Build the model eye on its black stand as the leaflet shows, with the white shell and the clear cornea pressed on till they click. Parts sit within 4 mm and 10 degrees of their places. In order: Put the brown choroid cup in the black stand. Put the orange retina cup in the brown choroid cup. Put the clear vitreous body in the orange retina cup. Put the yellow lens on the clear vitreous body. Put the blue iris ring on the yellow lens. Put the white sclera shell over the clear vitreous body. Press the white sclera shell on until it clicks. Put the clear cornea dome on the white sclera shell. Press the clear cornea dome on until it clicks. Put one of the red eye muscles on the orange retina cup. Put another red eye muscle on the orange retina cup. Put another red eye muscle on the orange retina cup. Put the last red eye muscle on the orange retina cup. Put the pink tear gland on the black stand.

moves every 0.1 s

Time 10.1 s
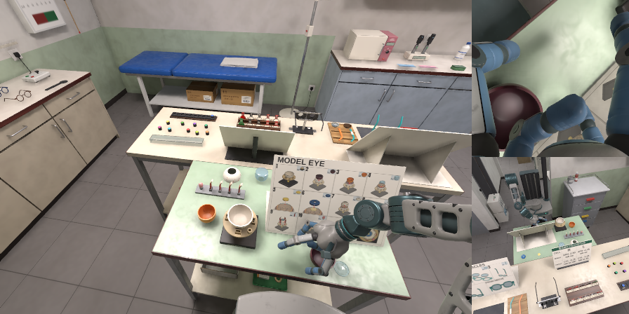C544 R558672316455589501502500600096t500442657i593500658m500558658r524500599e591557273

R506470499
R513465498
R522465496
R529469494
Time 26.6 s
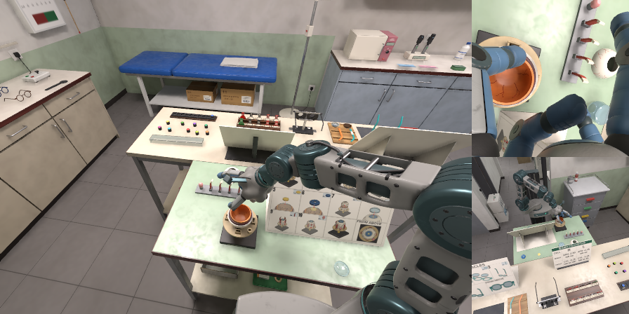C544 R505641352463588531562498579080t500450658i593500658m500549658r524500599e572553283

R499497528501519501500
R499499529502519501500
R499500531502519501500
R499503534502520502500
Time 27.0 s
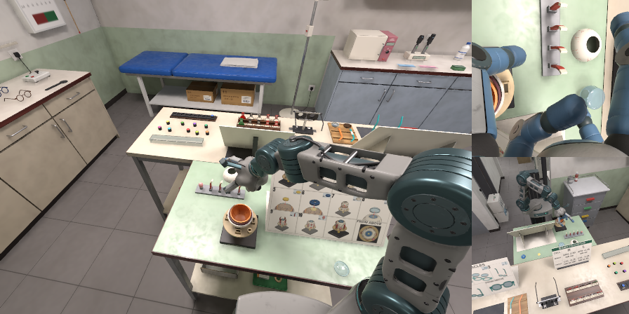C544 R505640366472587541581499559080t500450658i593500658m500549658r524500599e567554288

R500506537502520502500
R503509538503519501500
R504510537503519501500
R506510533503519501500
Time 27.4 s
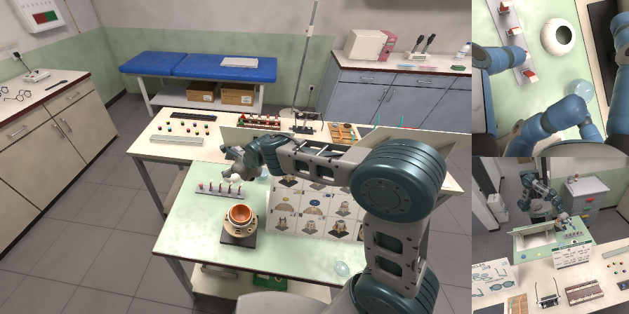C544 R506644381483585550594499533080t500450658i593500658m500549658r524500599e559557297

R508509528503519501500
R511508522503519500500
R512506517504519500500
R511504513504519500500e486511506
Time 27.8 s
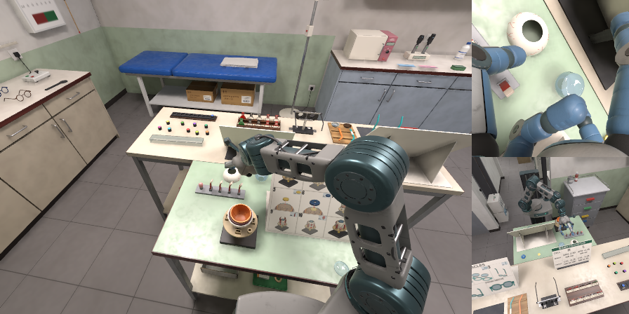C544 R511647390497583556600499506080t500450658i593500658m500549658r524500599e553561304

R512504511504519500500e486511506
R513503509503519500500
R512503508503519500500
R513502507503519499500
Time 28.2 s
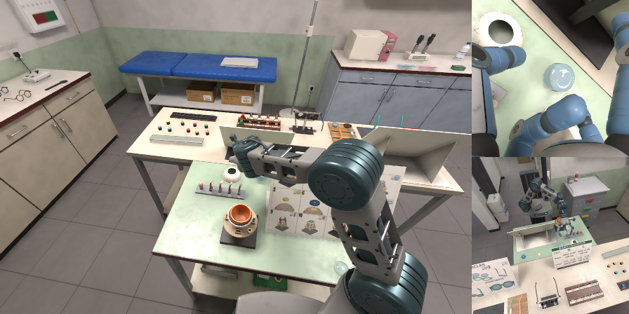C544 R517648394513580558598500478080t500450658i593500658m500549658r524500599e547565307

R513502507504519498500
R513502506503520498500
R513503506503519499500
R513504506503518499500
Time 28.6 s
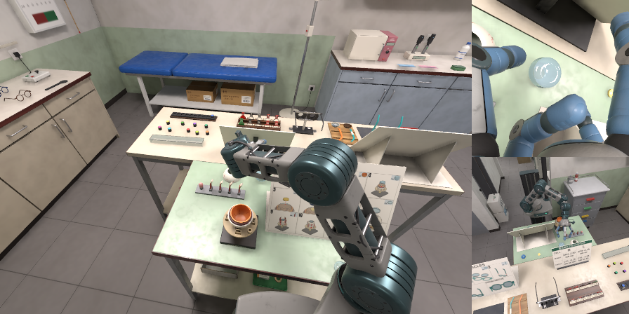C544 R523649397530578555588500452080t500450658i593500658m500549658r524500599e540568311

R513506506503517498500
R510510506502513498500
R507513505501508499500
R505509503501504499500
